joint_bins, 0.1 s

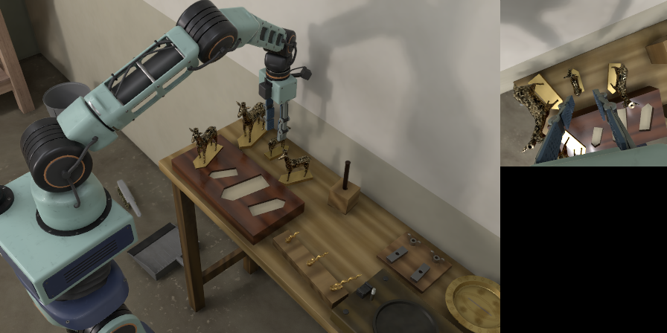R joints 15 61 28 70 -30 56 29, 650 2 123, 0 0 -100, -21 -98 0, 46. Torso joints 451. Base. Camera -243 -759 1081, 52 50 -69, 69 -72 0

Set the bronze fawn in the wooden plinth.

127 130 128 124 128 130 128 85 128 128 128 128
